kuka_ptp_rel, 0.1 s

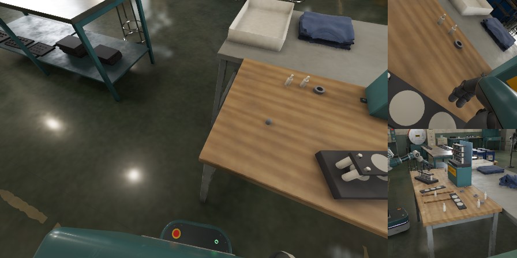R joints 121 112 -106 108 90 -70 -12, 375 -503 120, -2 -1 -100, 99 14 -2, 72, tips 14 3 124, 24 90 125, 6 90 125, -10 41 59, -22 41 53. Torso joints 615. Base. Camera 120 6 504, 54 10 -83, 17 -99 0

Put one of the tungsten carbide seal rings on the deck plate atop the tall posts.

PTP_REL {A1 1.51, A2 -2.97, A3 -1.88, A4 -1.13, A5 -1.31, A6 0.58, A7 3.98}
GRIP(72.3)
SET_little({little_x -1.1, little_y 0.4, little_z -1.4})
